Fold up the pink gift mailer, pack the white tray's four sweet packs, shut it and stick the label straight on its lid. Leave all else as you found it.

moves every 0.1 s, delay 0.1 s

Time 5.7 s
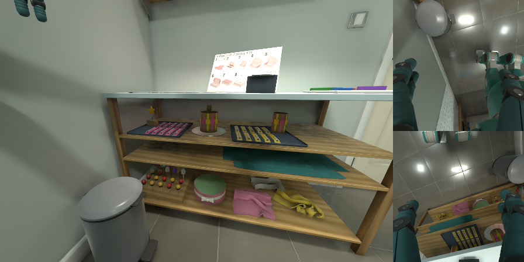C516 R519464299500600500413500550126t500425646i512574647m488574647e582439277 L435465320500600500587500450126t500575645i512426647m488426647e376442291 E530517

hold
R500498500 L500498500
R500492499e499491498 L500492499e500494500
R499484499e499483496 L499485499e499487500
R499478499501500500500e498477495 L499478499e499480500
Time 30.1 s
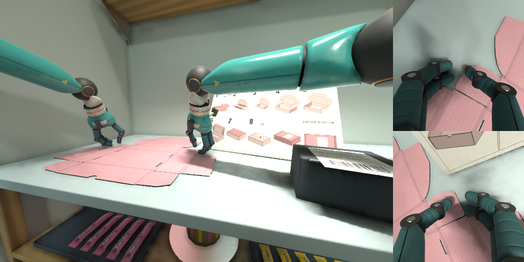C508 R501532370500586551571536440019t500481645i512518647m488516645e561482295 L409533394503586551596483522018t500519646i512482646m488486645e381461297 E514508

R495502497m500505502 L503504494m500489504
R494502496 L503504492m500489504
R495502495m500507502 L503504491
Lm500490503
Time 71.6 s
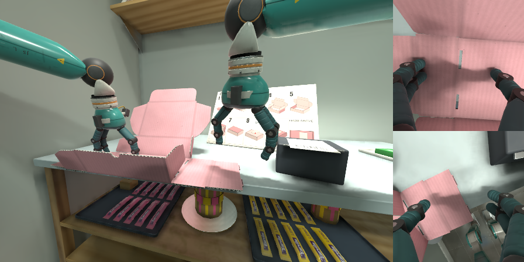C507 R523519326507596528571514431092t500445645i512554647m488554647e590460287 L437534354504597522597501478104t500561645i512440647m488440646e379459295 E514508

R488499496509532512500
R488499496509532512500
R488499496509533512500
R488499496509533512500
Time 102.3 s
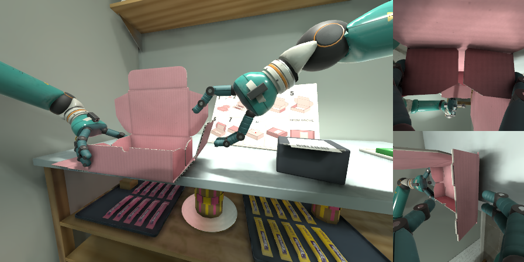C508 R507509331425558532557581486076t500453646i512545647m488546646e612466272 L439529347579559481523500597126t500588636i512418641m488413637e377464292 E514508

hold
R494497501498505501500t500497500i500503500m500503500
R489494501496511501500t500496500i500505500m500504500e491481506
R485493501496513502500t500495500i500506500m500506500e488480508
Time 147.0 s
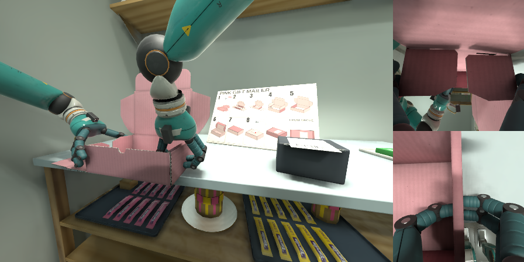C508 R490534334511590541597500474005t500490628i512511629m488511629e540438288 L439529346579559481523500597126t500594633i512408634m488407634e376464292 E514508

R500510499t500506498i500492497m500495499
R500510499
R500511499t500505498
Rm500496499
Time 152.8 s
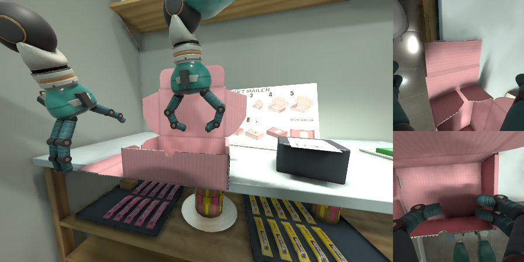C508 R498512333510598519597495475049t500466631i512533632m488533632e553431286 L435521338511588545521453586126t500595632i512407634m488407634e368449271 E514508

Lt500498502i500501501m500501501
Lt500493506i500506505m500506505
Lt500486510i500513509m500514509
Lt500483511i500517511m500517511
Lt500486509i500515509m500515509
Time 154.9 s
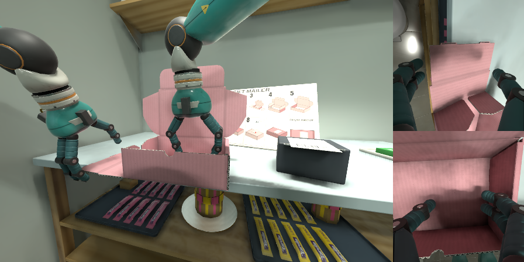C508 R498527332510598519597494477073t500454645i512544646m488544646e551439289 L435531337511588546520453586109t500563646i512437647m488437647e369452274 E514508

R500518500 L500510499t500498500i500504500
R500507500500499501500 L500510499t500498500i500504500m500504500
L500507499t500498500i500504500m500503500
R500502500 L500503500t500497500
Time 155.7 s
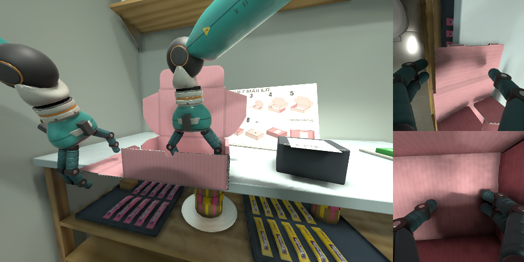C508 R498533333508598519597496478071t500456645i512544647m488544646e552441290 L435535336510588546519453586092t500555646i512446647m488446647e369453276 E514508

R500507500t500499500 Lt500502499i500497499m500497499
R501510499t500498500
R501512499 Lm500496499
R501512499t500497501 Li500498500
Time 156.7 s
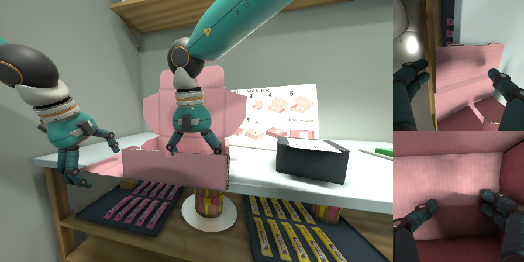C508 R498533333507598520597497478070t500457645i512544647m488544646e552441291 L435535336510588546519453586096t500557645i512444647m488444646e370454277 E514508

L503494516499501498500
L501488513498503495500
Rt500493501 L500480508498505491500
L500475505498507487500
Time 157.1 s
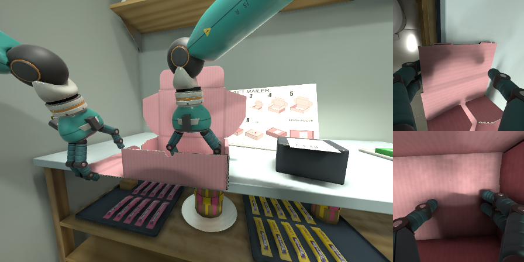C507 R498533333507598520597497478070t500457646i512544647m488544647e552441291 L436531342516588544519453586097t500557646i512444647m488442646e369452275 E514508

Rt500492500 L503474503500511487500m500503501
L507475502503517489500
Rt500492500 L510478500506521492500m500505501e495497482
Rt500492500 L511480499508522493500
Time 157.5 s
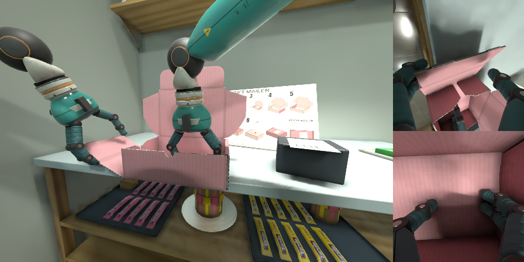C507 R498533333508598520597497478071t500456645i512544647m488544647e552441291 L439521342538583541528448581098t500557645i512444647m488441646e367448266 E514508

L513481499510523493500m500505501
Rt500491501 L514482498511524494500m500505501
Rm500501501 L515483498510524494500
L516484498510524494500
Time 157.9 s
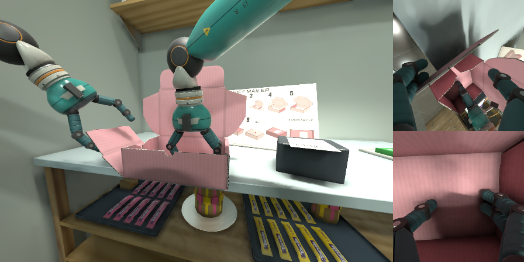C507 R498533333508598520597497478071t500456645i512544647m488543647e552441291 L444513340556574537544435562096t500557646i512444647m488443647e366448263 E514508

L517486500510524494500m500504500
Rt500491501 L517487502511524495500
Rt500490501 L518488503511524495500
Rm500502501 L518490503510524494500
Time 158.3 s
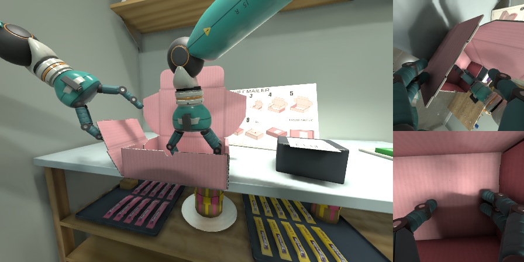C507 R498533333508598520597497478071t500456645i512544647m488543647e552441291 L452505339574563523556423529096t500557646i512444647m488445647e367451268 E514508

Rt500490500 L519492501510524494500
Rt500495500i500497500m500499500 L518493500511523494500t500498500i500502500
Rt500504500i500493500m500494500 L516495500509519496500t500497500m500503500
Rt500513499i500488499m500489499 L512498501507514497500t500494501i500505501m500505501
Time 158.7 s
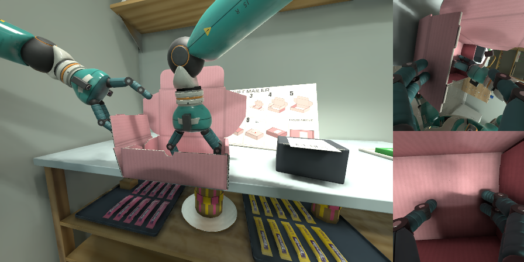C507 R498533333508598520597497478070t500456645i512543647m488543646e552441291 L460501339584554505554416498094t500557645i512444647m488445647e370452277 E514508

Rt500510500i500493500m500491500 L510500501504508499500
R502515499t500506500i500499500m500493500 L510502501501503501500t500495500i500504500m500505500
Rt500502501i500504501m500494501 L510503501500501502500t500497500i500503500m500504500
R503516499t500500501i500505500m500495501 L508504501501500502500t500496500i500503500m500505500
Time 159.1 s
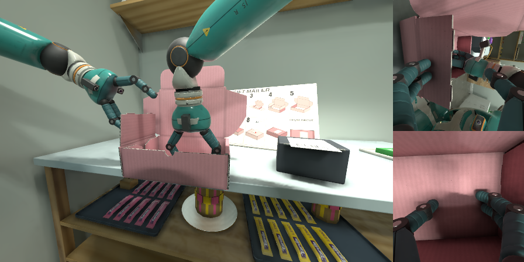C508 R498533333507598520597497478065t500459645i512536646m488545646e552441291 L465501338584554499553416488084t500551646i512449647m488449647e372453281 E514508

Rt500499501i500505500m500496501 L508504501t500495500i500505500m500506500
Rt500498501m500497501 L509504501500500502500t500494500i500506500m500507500
Ri500503500 L512505501500500503500t500493499i500506499m500509500
Rt500497501m500498501 L514506500501500504500t500493499i500506499m500510500
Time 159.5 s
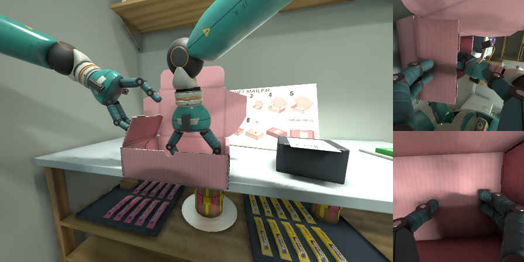C507 R498533333507598520597497478067t500458645i512541647m488545646e552442291 L467502338582557499556418487076t500545646i512454647m488450646e373453283 E514508

Ri500502500 L515509499501499505500t500493499i500506500m500512500
L514511499501499505500t500491499i500509500m500514500e507496509
L512514499501500504500t500491499i500509499m500512498e506498509
Rt500497501 L510515500501500504500t500492499i500507499m500508498
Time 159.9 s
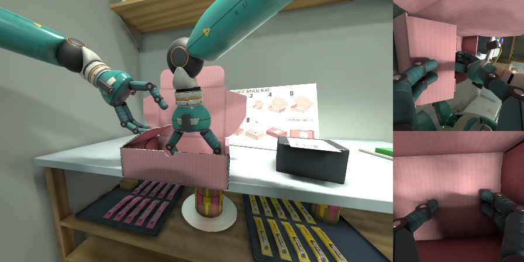C507 R498533333507598520597497478069t500458645i512542647m488544646e552442291 L472505337577563501563423486056t500536645i512462647m488463646e375452287 E514508

L508515500500500504500t500494499i500505499m500504498
L506512501501500503500t500496499i500504499m500502499
L504509501501500502500t500496498i500503498m500501499
L502506502t500497498i500503498m500501499
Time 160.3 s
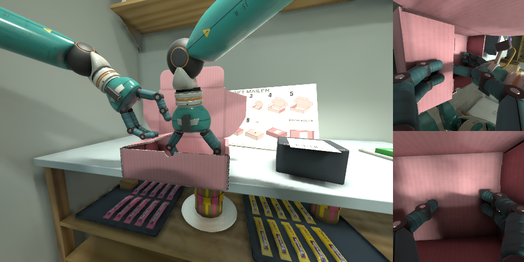C507 R498533333507598520597497478069t500458644i512543647m488544645e552442291 L475510337574567501567427485041t500529644i512469645m488471643e377453289 E514508

Rm500499501 L501504502t500497498i500502498m500501499
Lt500497498i500502499m500501499
Ri500501500 Lt500497497i500502498m500501498
Lt500497497i500503498m500501498
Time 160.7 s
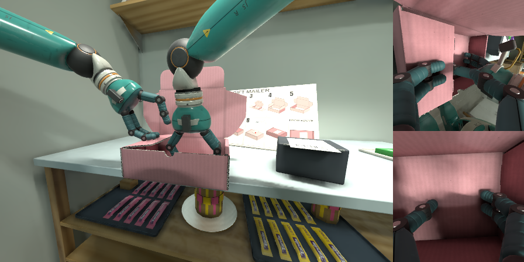C507 R498533333507598520597497478069t500458644i512543647m488544645e552442291 L475511337573568502567428485035t500525641i512472643m488474641e377453290 E514508

L501503501t500497498i500503498m500501499
Lt500497498i500502498m500501499
Lt500500498m500500499
Lt500502500i500498500m500498500
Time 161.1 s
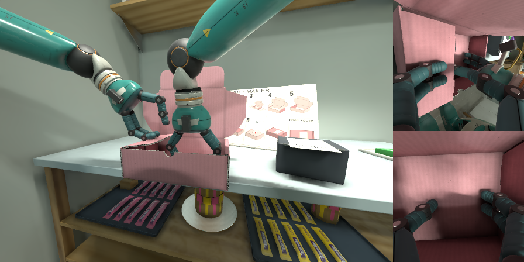C507 R498533333507598520597497478069t500458644i512543647m488544645e552442291 L475511337573568502567428484028t500521638i512475640m488476639e377453290 E514508

Lt500505500i500497500m500497500
Lt500506501i500496500m500495501
Lt500506501i500495500m500494501
L500504501t500515501i500488500m500484502
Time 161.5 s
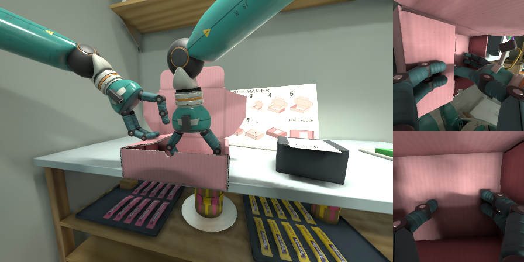C507 R498533333507598520597497478069t500458644i512543647m488544645e552442291 L476511337574568502567428484035t500526638i512472640m488475638e377453290 E514508

L500507501m500481502
L499510501499500500500m500480502
L499510501m500483501
L499510501m500484500
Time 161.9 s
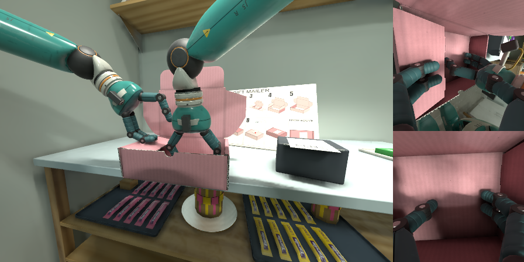C507 R498533333507598520597497478069t500457644i512543647m488544645e551442291 L476512337573568502567428484057t500539639i512463640m488466640e377453290 E514508

R502516499 Li500497500m500483500
R502517499 Lm500482500
Li500496500m500481500
Lm500481500
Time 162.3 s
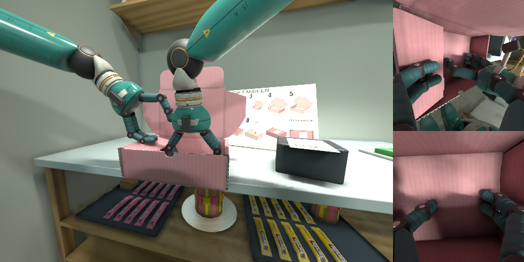C507 R498533333507598520597497478069t500457644i512543647m488544645e551442291 L476512337573569502568428484059t500540639i512463640m488465640e378453291 E514508

Li500496500m500480500
Li500496500m500480500
Li500496500m500479500
Li500496500m500479500
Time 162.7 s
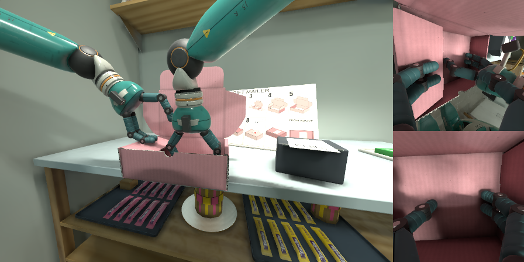C507 R498533333507598520597497478069t500457644i512543647m488544645e551442291 L476512337573569502568428484060t500540639i512462640m488464640e378453291 E514508

Li500496500m500478499
Li500496500
Lt500501501i500494502m500476500
L495502502498500497500t500503504i500493504m500474502
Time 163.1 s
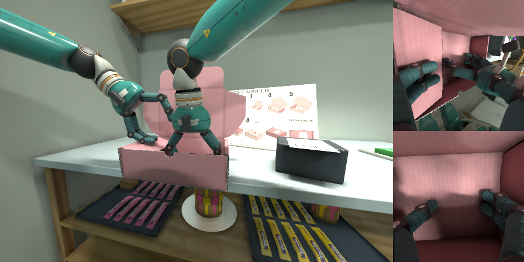C507 R498533333507598520597497478069t500457644i512543647m488544645e551442291 L476512337573569502568428484061t500540639i512461640m488463641e378453291 E514508

L493493502498500495500t500502502i500494503m500475501
L490485502498500493500t500504505i500493506m500472502
L488480503498500493500t500501502i500501501m500481500
L482482505498500492500t500504503i500500502m500485501
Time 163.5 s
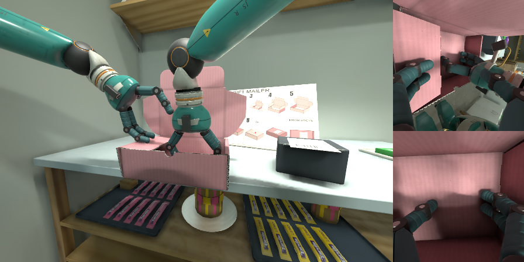C507 R498533333507598520597497478069t500458644i512543647m488544645e552442291 L474507337577564501564424486080t500544643i512452645m488442645e376453288 E514508

L472487508498500491500i500502501m500494502
L463497510498501494500m500500502
L458505511m500506502
L457510511498502500500m500509501
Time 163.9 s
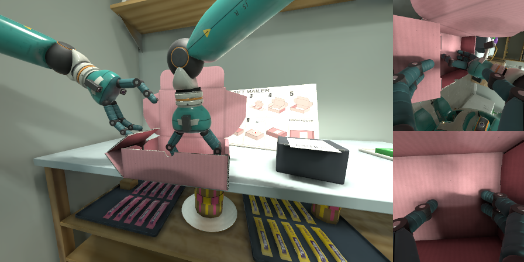C507 R498533333507598520597497478069t500458644i512543647m488544645e552442291 L459503340582557498557419487085t500547645i512454647m488437647e372453280 E514508

L457511511498502500500t500502500i500502500m500502500
L459513511497503497500t500500501m500506500
L463517510496504494500i500504497m500510499
L471518508496504494500
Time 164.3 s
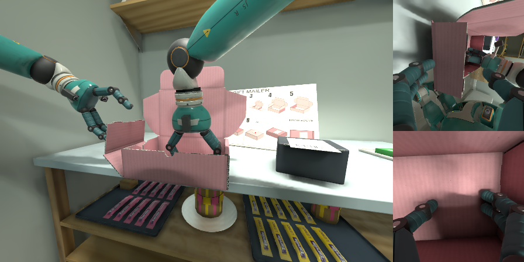C507 R498533333507598520597497478069t500458644i512543647m488544645e552442291 L442508344584553493552416488080t500548646i512456646m488445647e371454281 E514508

L481515506497504495500t500497500i500504495m500511500
L491514504498502497500t500492493i500503495m500512493
L497514503t500497500i500504500m500504501
L501513502t500502500i500500499m500501500e504500507
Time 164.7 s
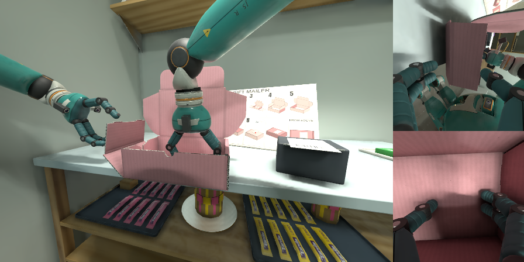C507 R498533333507598520598497478069t500458644i512543647m488544645e552442291 L437514345587549488548413489065t500542643i512461641m488459643e373457284 E514508

L502512502t500497495i500504493m500505493e503500505
L504511502t500493491i500503493m500509489
L503512501t500489486i500503493m500506492
L503511501t500491490i500504494m500504493
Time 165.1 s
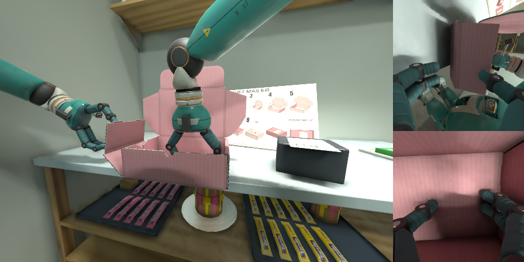C507 R498533333507598520598497478069t500458644i512543647m488544645e552442291 L438518345586549488548413489054t500537636i512465635m488465636e374457286 E514508

L503511501i500505496m500504495
L503508501t500498498m500504495
Lt500504502i500502499m500503498
L500502502t500503501
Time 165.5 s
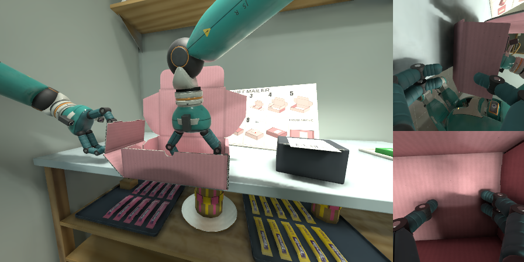C507 R498533333507598520598497478069t500458644i512543647m488544645e552441291 L439521345586549489548413489045t500532630i512470631m488469631e374458287 E514508

Lt500501500
Lt500498499
Lt500497501i500503499m500503499
Lt500499500i500501500m500501500
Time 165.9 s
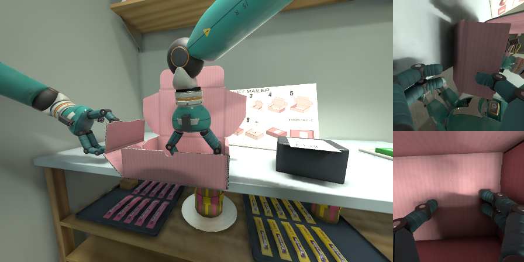C507 R498533333507598520598497478069t500458644i512543647m488544645e552441291 L439521345586549489548413489044t500532630i512471630m488470631e374458287 E514508

L499502503t500497499i500503499m500503499
Lt500500499i500498500m500499500
L500502502
Li500498501
hold
